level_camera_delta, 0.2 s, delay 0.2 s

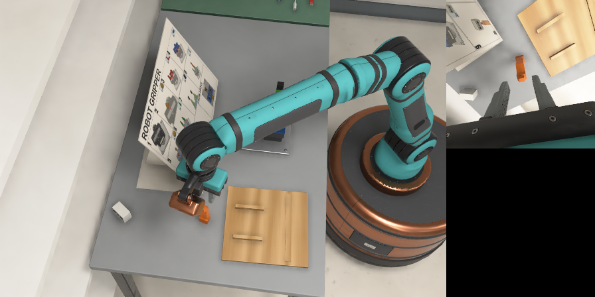R -34 1092 537, 0 100 0, 91 0 -41, 40. Camera 2082, 1 85 52, 100 -2 0

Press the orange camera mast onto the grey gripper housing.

R501517501
